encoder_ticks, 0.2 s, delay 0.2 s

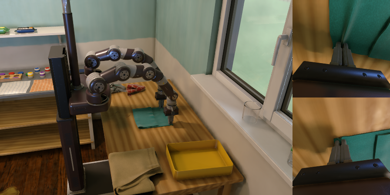R joints -10 72 15 56 1 36 -81, 554 -101 16, 0 1 -100, -100 0 0, 5. L joints -8 73 11 61 0 36 98, 549 119 16, -2 0 -100, -100 0 2, 6. Torso joints 743. Base. Camera 21 -1557 1074, 21 85 -49, 97 -23 1
1937,2865,2224,2690,2061,2457,1125,5,1956,2880,2179,2737,2049,2455,3164,6,743,0,0,2048

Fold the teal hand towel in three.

1937,2870,2224,2688,2060,2457,1126,0,1955,2882,2181,2740,2047,2454,3166,7,742,0,0,2048
